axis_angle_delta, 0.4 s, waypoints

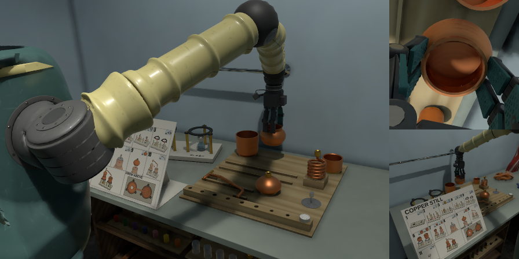R 958 -230 916, 0 0 -100, 100 6 0, 71. Camera -267 -781 1397, 74 58 -34, 60 -80 -6

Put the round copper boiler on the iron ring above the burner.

position: -2.3 7.1 4.4; rotation: -0.38 0.88 -0.28 0.4; gripper: 6.1
